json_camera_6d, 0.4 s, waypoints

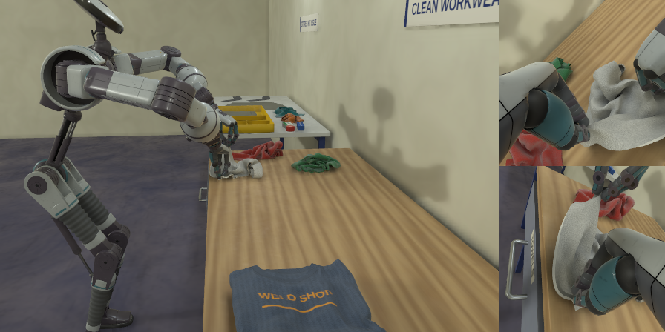R -133 33 1947, 1 95 32, 45 -29 84, 0, tips 19 46 154, 30 56 152, 6 62 154. L -104 -111 2084, 9 96 27, -94 -1 33, 0, tips 18 -44 154, 25 -64 155, 5 -63 153. Base. Camera 1417, 0 -96 -29
{"right": {"position": [-0.133, 0.033, 1.947], "rotation": [-0.892, -0.133, 0.432, 0.451, -0.292, 0.843], "gripper": 0.000, "thumb": [0.019, 0.046, 0.154], "index": [0.030, 0.056, 0.152], "middle": [0.006, 0.062, 0.154]}, "left": {"position": [-0.104, -0.111, 2.084], "rotation": [-0.323, 0.284, -0.903, -0.943, -0.010, 0.333], "gripper": 0.000, "thumb": [0.018, -0.044, 0.154], "index": [0.025, -0.064, 0.155], "middle": [0.005, -0.063, 0.153]}, "base": [0.000, 0.000, 0.000]}

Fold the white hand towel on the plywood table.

{"right": {"position": [-0.128, 0.004, 1.934], "rotation": [-0.884, -0.143, 0.446, 0.468, -0.296, 0.833], "gripper": 0.000, "thumb": [0.024, 0.075, 0.143], "index": [0.029, 0.044, 0.146], "middle": [0.007, 0.056, 0.150]}, "left": {"position": [-0.104, -0.111, 2.084], "rotation": [-0.323, 0.284, -0.903, -0.943, -0.010, 0.333], "gripper": 0.000, "thumb": [0.025, -0.074, 0.142], "index": [0.029, -0.044, 0.146], "middle": [0.006, -0.057, 0.150]}, "base": [0.000, 0.000, 0.000]}
